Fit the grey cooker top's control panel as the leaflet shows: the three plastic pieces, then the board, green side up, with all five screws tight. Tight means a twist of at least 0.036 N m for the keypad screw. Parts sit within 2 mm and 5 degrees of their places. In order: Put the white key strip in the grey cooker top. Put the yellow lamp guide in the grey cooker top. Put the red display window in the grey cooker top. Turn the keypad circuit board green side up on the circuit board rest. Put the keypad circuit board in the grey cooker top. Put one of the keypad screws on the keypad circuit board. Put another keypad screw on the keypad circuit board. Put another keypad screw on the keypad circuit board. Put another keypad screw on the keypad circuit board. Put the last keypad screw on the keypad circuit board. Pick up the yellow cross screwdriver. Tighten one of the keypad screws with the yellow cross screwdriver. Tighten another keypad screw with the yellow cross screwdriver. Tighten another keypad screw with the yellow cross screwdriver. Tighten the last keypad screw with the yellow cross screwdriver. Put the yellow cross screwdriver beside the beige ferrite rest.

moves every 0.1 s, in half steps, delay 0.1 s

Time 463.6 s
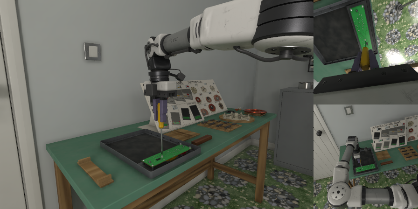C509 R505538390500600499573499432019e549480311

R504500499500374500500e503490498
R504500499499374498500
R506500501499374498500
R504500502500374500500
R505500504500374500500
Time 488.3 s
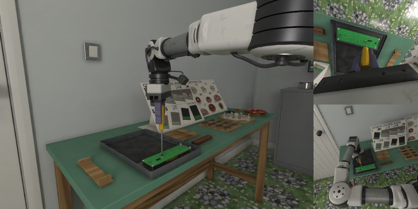C509 R505540392500600499459499409019e548483312

R501498502
R500482503499498498500
R499476498500454500500
R499480498500418500500
R500490497500396500500
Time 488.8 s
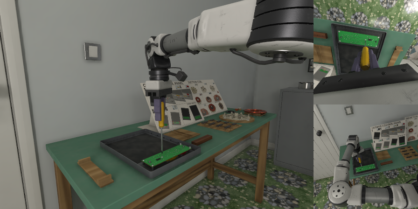C509 R505537392500600499462499408019e548481312

R504498499499386498500
R510500500499382498500
R516500505500382500500
R521500509500382500500
R525500511500382500500e503486500
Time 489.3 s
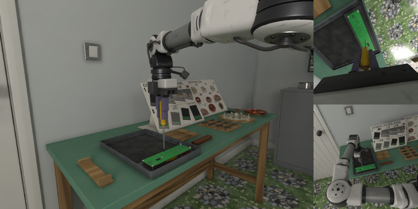C509 R508536392500600499559499419019e549477312

R529500516500382500500
R531500519500382500500
R534500520499382498500
R535500521499382498500
R538500525500382500500
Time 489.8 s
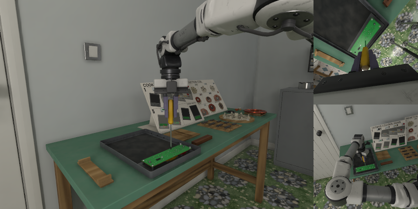C509 R516536396501600499599499511019e550471313

R536500526500382500500
R536500526500382500500
R534500527500382500500e499478518
R533500525499382498500e492502513
R530500525499382498500e489510513
